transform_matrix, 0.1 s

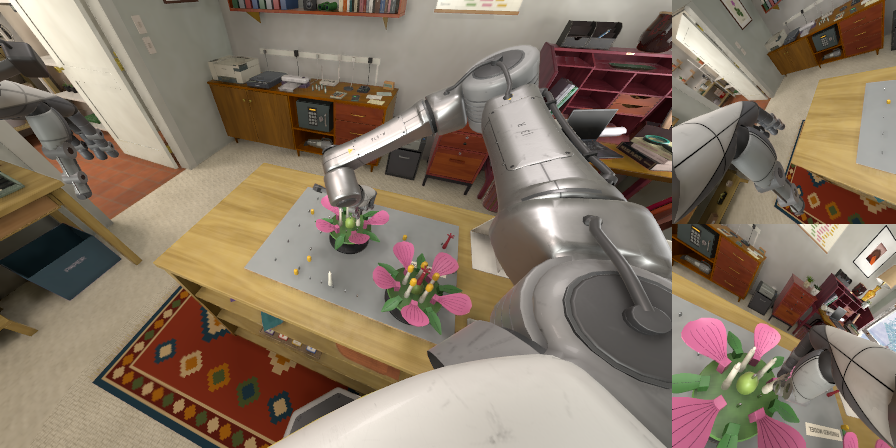R 583 -329 170, 5 -9 -99, 49 -87 10, 0, tips 17 39 134, 18 59 135, 7 49 68, -11 46 60. L 588 192 483, 0 0 -100, -100 0 0, 104, tips 9 10 133, 25 -112 135, 6 -113 135, -11 -113 131. Base. Head -25 47. Camera 129 -34 694, 62 -29 -73, -42 -91 0
right matrix: 0.871 0.489 0.052 0.583 0.491 -0.866 -0.091 -0.329 0.000 0.104 -0.995 0.170; gripper: 0.000; thumb: 0.017 0.039 0.134; index: 0.018 0.059 0.135; middle: 0.007 0.049 0.068; ring: -0.011 0.046 0.060
left matrix: 0.000 -1.000 -0.002 0.588 -1.000 0.000 0.001 0.192 -0.001 0.002 -1.000 0.483; gripper: 0.104; thumb: 0.009 0.010 0.133; index: 0.025 -0.112 0.135; middle: 0.006 -0.113 0.135; ring: -0.011 -0.113 0.131
base: 0.000 0.000 0.000
head: -0.432 0.818

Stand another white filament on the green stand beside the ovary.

right matrix: 0.872 0.486 0.055 0.582 0.489 -0.867 -0.098 -0.328 0.000 0.112 -0.994 0.163; thumb: 0.018 0.060 0.126; index: 0.022 0.039 0.127; middle: 0.007 0.048 0.068
left matrix: 0.000 -1.000 -0.002 0.588 -1.000 0.000 0.002 0.193 -0.002 0.002 -1.000 0.483
